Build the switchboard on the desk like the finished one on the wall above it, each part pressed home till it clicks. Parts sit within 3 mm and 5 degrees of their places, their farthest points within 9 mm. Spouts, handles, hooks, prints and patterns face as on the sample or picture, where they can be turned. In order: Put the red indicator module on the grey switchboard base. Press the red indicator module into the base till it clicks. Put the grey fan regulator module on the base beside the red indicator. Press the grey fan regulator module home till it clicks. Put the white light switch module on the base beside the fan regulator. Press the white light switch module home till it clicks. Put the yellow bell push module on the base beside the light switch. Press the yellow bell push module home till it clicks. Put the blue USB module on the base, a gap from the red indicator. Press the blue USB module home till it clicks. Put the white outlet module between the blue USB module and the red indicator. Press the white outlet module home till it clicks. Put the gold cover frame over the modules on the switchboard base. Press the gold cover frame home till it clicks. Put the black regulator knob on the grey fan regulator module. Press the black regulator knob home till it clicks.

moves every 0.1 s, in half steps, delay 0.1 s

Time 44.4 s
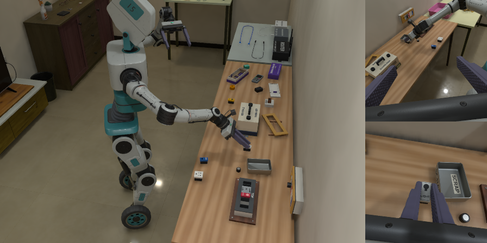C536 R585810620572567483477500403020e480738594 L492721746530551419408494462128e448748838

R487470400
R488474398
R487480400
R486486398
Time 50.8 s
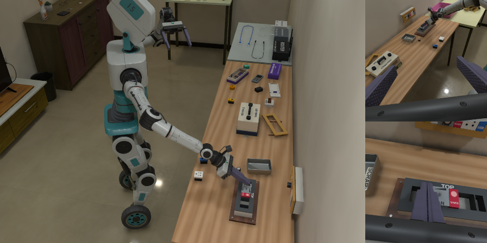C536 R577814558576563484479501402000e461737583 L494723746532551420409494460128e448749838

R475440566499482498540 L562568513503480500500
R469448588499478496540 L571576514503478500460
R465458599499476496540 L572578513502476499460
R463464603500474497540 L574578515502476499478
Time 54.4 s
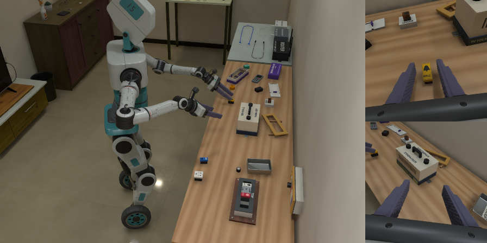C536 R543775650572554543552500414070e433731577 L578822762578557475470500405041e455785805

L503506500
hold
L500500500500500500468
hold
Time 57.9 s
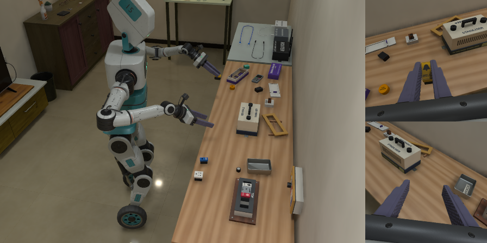C536 R530775627578554530536500407070e413731575 L556782766577555467461500408020e447772832

B500500428
B500500424
L500498500 B500500422
B500500421
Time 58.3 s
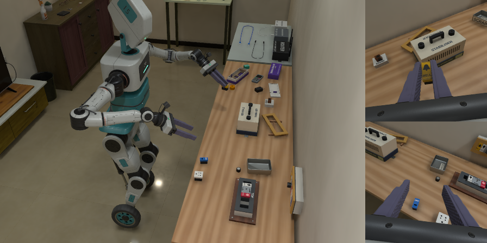C536 R508775602583554512514500401070e383731577 L565782731567555451441500419020e472772821

B500500422
L500500500 B500500424
B500500427
B500500431
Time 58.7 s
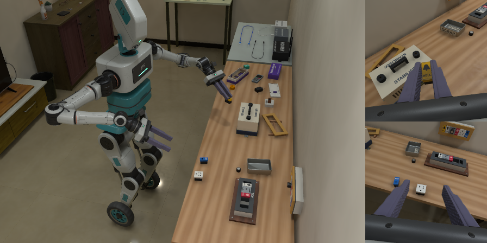C536 R479775581584554492491500400070e352731587 L565782693554555437424500435020e496772802

B500500437
B500500445
B500500453
B500500462
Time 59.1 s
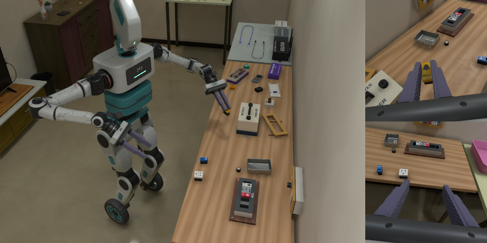C536 R454775570581554477473500404070e328731600 L559782665541555428413500450020e512772783

R502500499 L500500503 B500500472
R503500500 B500500483
R504500502 L502500503 B500500492
B505500492
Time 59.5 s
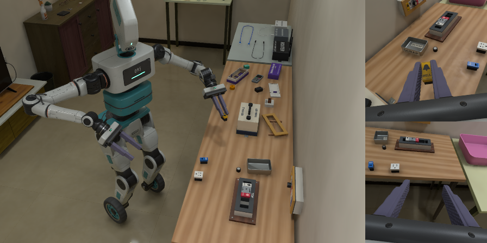C536 R444775567579554471465500406070e319731607 L555782654536555425410500457020e518772774

B515500483
R500502497 L500502497 B527499468
B538498455
R499502496 L499502496 B547498444
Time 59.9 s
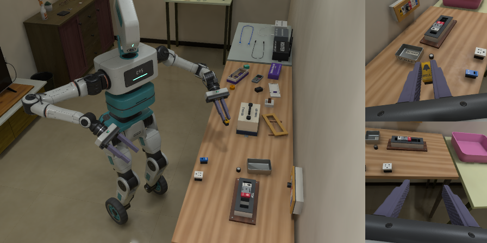C536 R438775558576554464457500410070e317731609 L557782634529555422406500465020e531772756

B553497436
R499502498 L500502497 B557496430
B560496427
B560496427
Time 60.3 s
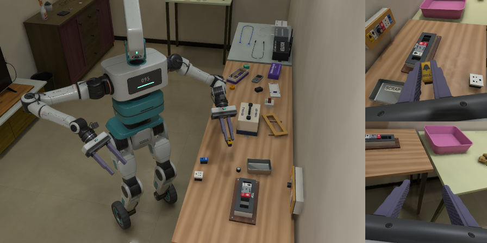C536 R425775539568554451442500419070e315731611 L555782593514555418401500483020e549772724

R500500500 B558496430
L498498501 B553497436
B547498443
B538498453
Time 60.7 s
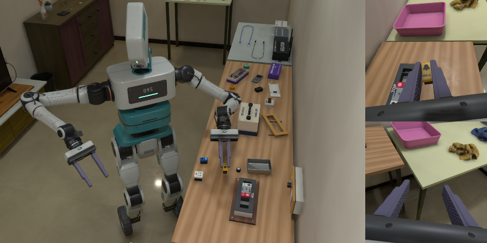C536 R406775521557554438426500432070e314731615 L545782547497556417400500503020e566772675

R501498502 B528498465
B517499479
R501498502 L501496504
R504498502 L504498505
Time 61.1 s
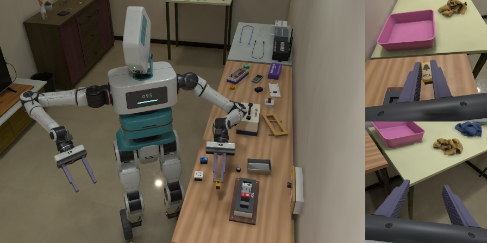C536 R396775514551554433420500440070e313731616 L536782527490556417401500513020e570772648

hold
R500500500
hold
hold
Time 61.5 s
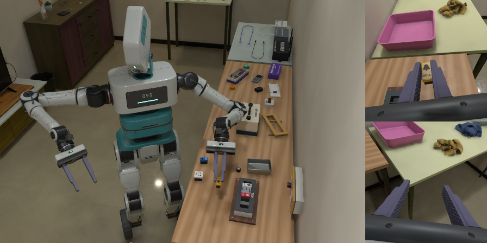C536 R397775515551554433420500439070e313731616 L537782528490555417401500512020e570772649

hold
L504496525
L506490548502498499500
L507484552507488500500
L505482539514476499500
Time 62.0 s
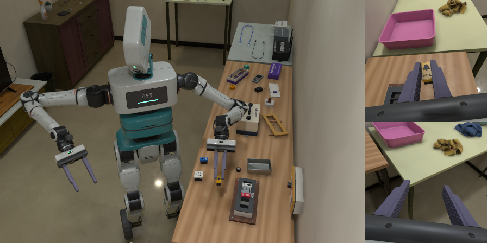C536 R397775515551554433420500439070e313731616 L538781533490555417401501512020e572770653

L504484512517470500500
L502488486518468501500
L500490470520466503500
L498492464517466502500
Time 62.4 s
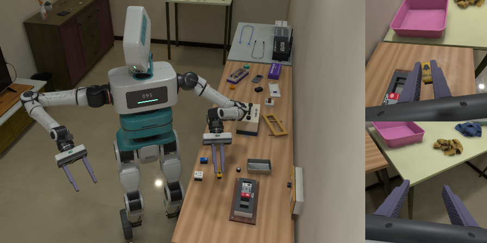C536 R397775515551554433420500440070e313731616 L538777537506565424400500492020e570770643

L502494469514466502500e465484411
L509500476512466503500e479468433
L518506487510464503500e493460455
L525512496505464504500e502460473
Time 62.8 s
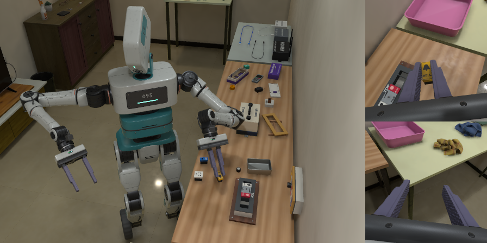C536 R397775515551554433420500440070e313731616 L539776530523573436406500466020e563767623

L530518507501464502500e509468488
L538522517500464500500e514472499
L543528527498464497500e520474510
L549532535495464496500e522476519
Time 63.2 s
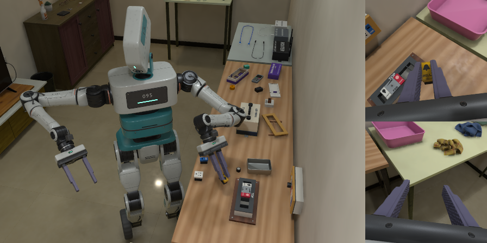C536 R397775515551554433420500439070e313731616 L546780531539575446419500441020e565759620

L554536545494464495500e524480525
L556538551494466492500e525478526
L557540552493466490500e521480524
L558542554493466490500e517476520
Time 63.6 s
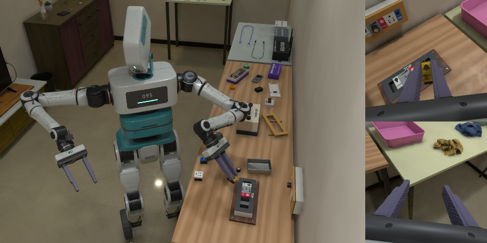C536 R397775515551554433420500439070e313731616 L557788540555570456437500422020e570754625

L558542557494466489500e514478515
L557542555493466488500e509482508
L555546553496466488500e506482501
L553550550497468490500e501484494
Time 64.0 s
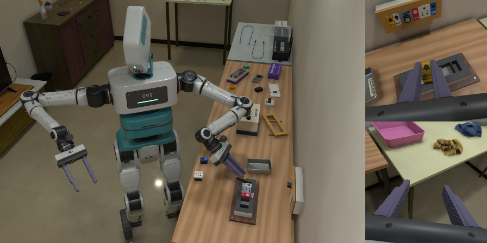C536 R397775515551554433420500439070e313731616 L570797553571563468459500409020e573750629

L538546537497476492500e498488491
L519540518499488496500e496492488
L506524505
L501508502500498500500
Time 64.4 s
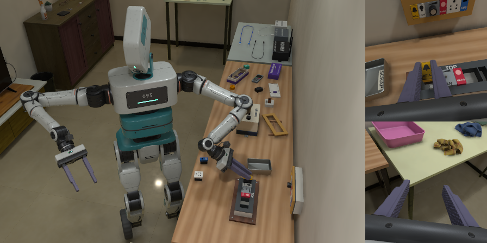C536 R397775515551554433420500440070e313731616 L578807560580557480476500403020e573747627

hold
hold
L499510508e501496502
L498522517e502490499
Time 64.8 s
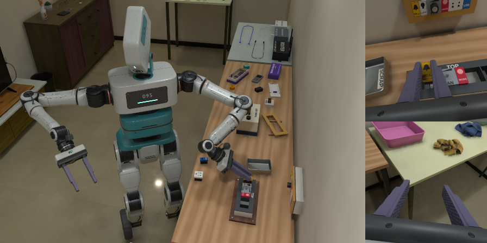C536 R397775515551554433420500439070e313731616 L578808561580557481477500403020e573747627

L498526514e499492496
L499530508501498502500e497498492
L499532506
L499532506
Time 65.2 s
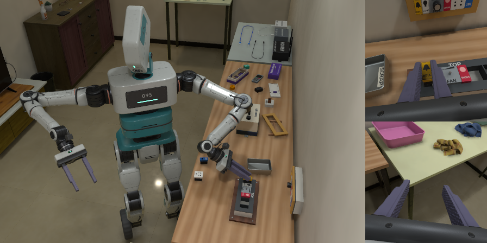C536 R396775515551554433420500439070e313731616 L578810562581555480478497403020e573745626

hold
hold
L500516503e499492496
L500504500e498480491
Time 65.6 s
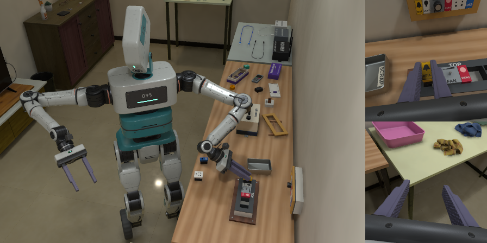C536 R396775515551554433420500439070e313731616 L578810563581556480478498402020e573745626

L500502503e498478491
L499504506e500486497
hold
hold
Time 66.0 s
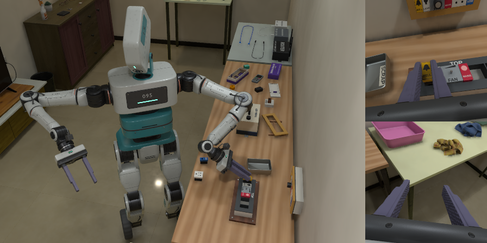C536 R397775515551554433420500439070e313731616 L578810563580557481478500403020e573741624

L500500500
hold
L500502500
L500508500
L502512499500502500500
L502514499
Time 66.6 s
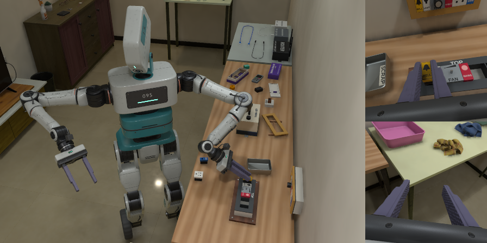C536 R397775515551554433420500439070e313731616 L578811563580557482478500403020e573741624

L501514502
L500510500
L500504500
hold
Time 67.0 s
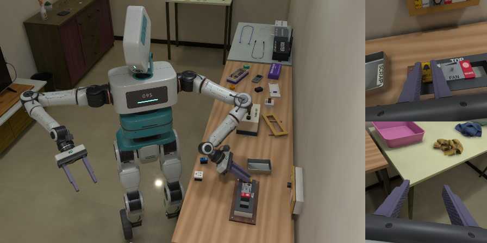C536 R397775515551554433420500439070e313731616 L579814563580557481477500403020e572743624

hold
L500506500
L500510500500500500512
L500510500
hold
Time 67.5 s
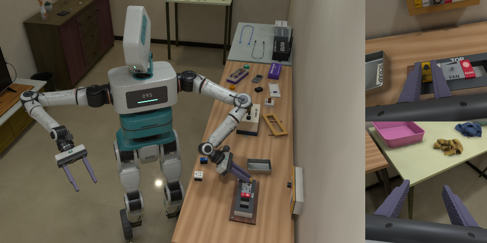C536 R397775515551554433420500439070e313731616 L579814563580557481477500403020e572743624

L500502500
hold
hold
L500496500
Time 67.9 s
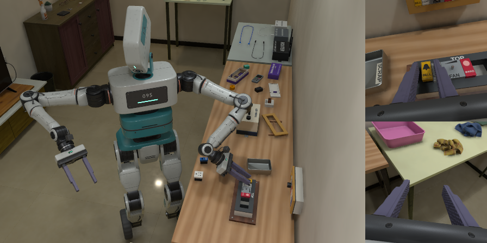C536 R397775515551554433420500439070e313731616 L579815563580557481477500403032e572743624

L498476501e502474496
L496458501e502458493
L497466500
hold
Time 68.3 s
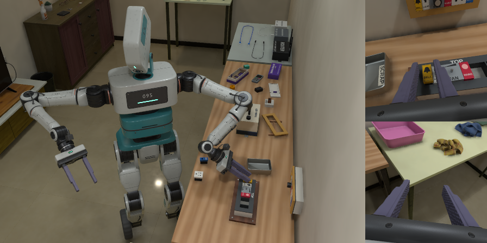C536 R397775515551554433420500440070e313731616 L578811563580557481477500403032e573739623

hold
L500502500500500500468
hold
hold
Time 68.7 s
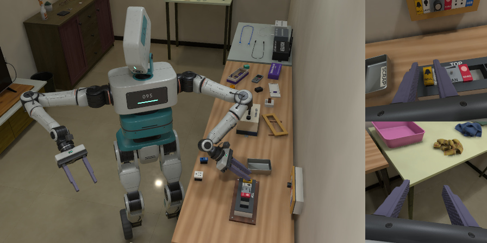C536 R397775515551554433420500439070e313732616 L578809563580557481477500403032e573738624

hold
hold
hold
L500502500
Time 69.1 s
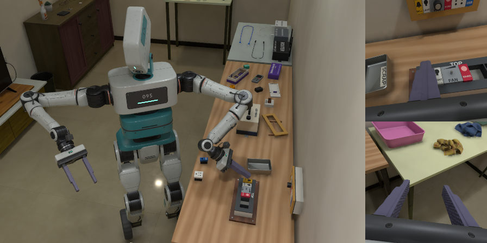C536 R397775515551554433420500439070e313732616 L578809563580557481477500403000e573738624

L498518501
L497534502
L497542502
L498542504
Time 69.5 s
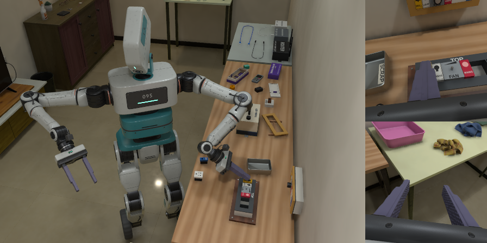C536 R397775515551554433420500439070e313732616 L578814564580557481477499403000e572741622

L496546505
L498550507
L499552508
hold
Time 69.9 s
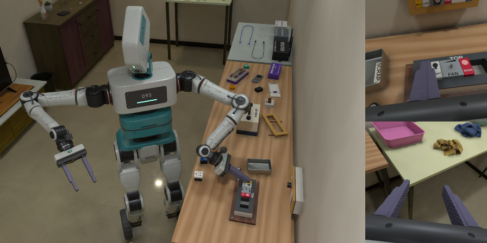C536 R396775515551554433420500439070e313731616 L577816563582553479477497403000e570743621

hold
hold
L499528506
L500502500
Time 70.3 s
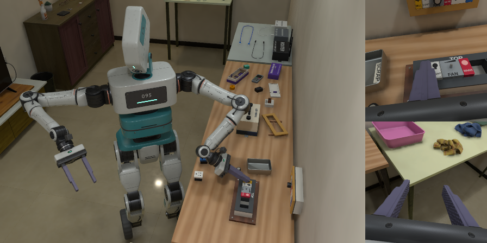C536 R396775515551554433420500439070e313732616 L577816563583552479477498403000e570744620

L504476499507504512500
L505452506503508508540e524456532
L500444520502520506540e533456557
L500450530503532508540e542462589
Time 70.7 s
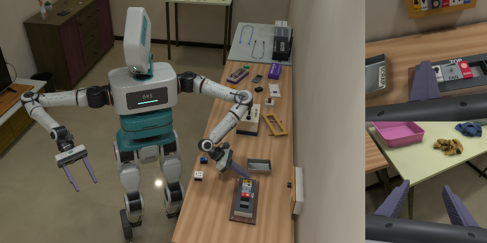C536 R397775515551554433420500439070e313732616 L578809564578558477472500404000e573738624

L502462536504536509540
L501474537503536508535
L498478534503536508500
L498478534505536506500
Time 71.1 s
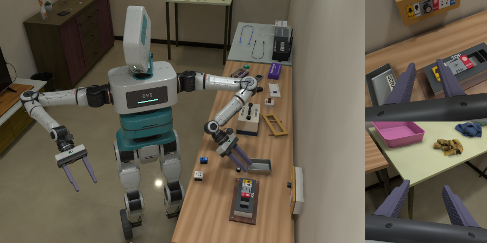C536 R397775515551554433420500439070e313731616 L578801572566563459447500415045e581732647

L499478536506536505500
L499480536506536505500
L499480536506536505500
L498480537506536505500
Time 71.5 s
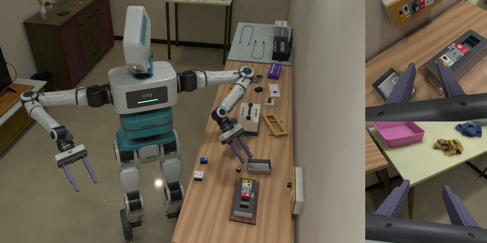C536 R397775515551554433420500439070e313731616 L577797579549568446426500433045e582733675

L497480535506538505500e454526615
L498480534506538505500e450526600
L495482534505538504500e451516582
L491486532506538501500e457510563
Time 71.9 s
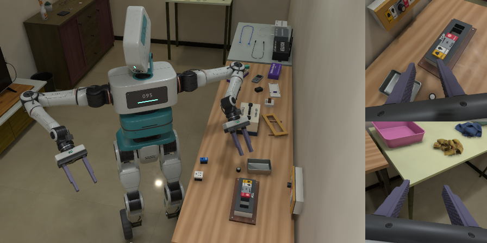C536 R397775515551554433420500439070e313731616 L576792587530572438410499456045e572738700

L488490531506538501500e463500551
L486492528506538501500e470496540
L483494528503538500500
L479496526503538500500
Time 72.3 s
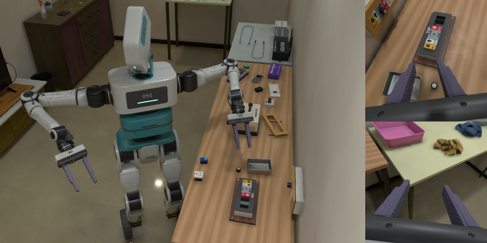C536 R397775515551554433420500439070e313731616 L574789594511575434401500483045e564739712

L478500524502538499500
L474502522500540500500
L473506520498538501500e489512508
L470508517498538501500e493516508
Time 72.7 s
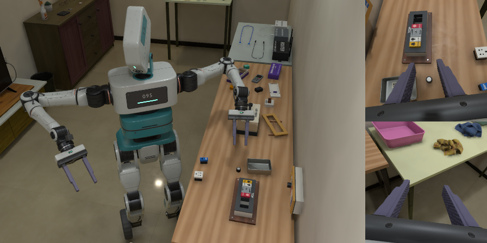C536 R397775515551554433420500439070e313731616 L569789599492575434401500511045e559738717

L468510517497538500500e497514500
L465514517497538500500e500512497
L464516515496538501500e504510495
L461518512495538504500e510510487
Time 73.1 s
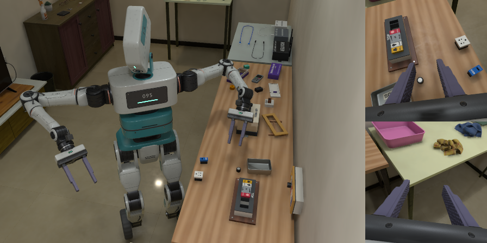C536 R397775515551554433420500439070e313731616 L561792603474573437408500539045e558741717

L461520512495538504500e512510486
L460522513495538504500e516508481
L460522513495538504500
L461522512495538504500
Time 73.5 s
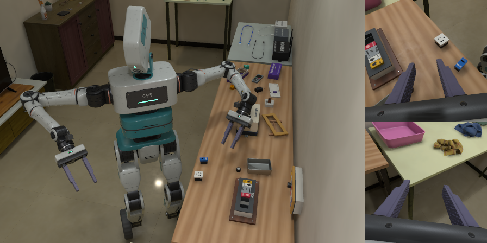C536 R397775515551554433420500439070e313731616 L552797606452569446425500566045e562744714

L460520510495536504500
L460520510496536505500
L461522512498538507500
L462522513498538507500
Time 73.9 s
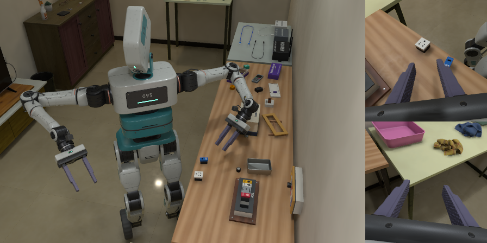C536 R397775515551554433420500439070e313731616 L544801608438566458444500583045e566743709

L462520513496536505500
L461520512496536505500
L461522512498536507500e537468437
L463524511499536506500e537466427
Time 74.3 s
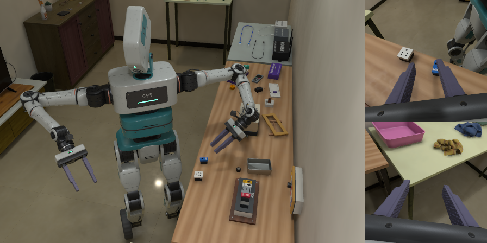C536 R397775515551554433420500440070e313731616 L536805610425562475469500595045e573740699

L463526511499536506500e532476423
L466528511499534506500e525488424
L476534508499524506500e517496437
L485536504500514503500e509500453
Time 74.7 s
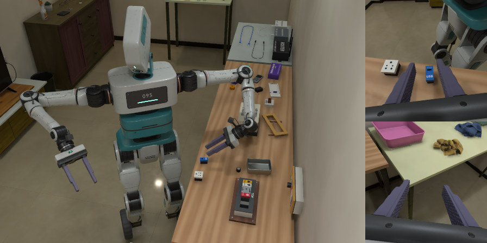C536 R397775515551554433420500440070e313731616 L528811613419558496495500600045e580735682

L494522502500506500500e505500476
L498508501e500500493
Le500502500
hold
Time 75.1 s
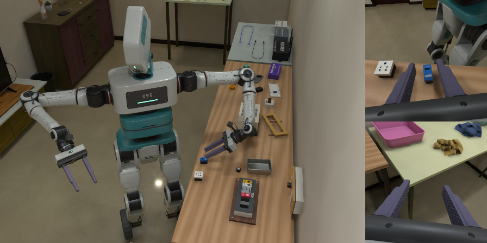C536 R397775515551554433420500439070e313731616 L526816613418557499499500600045e582735676

L500502500500500500487
L493516500
L486534501
L483540500
L484534499
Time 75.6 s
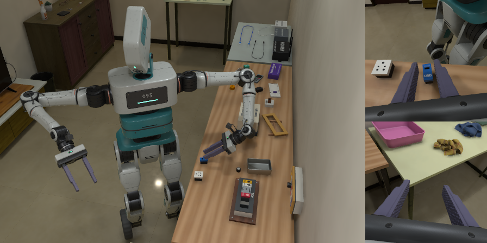C536 R397775515551554433420500439070e313731616 L525819613418557499499500600033e582735673

L492520499
Le497508502
hold
L501500502500500500468
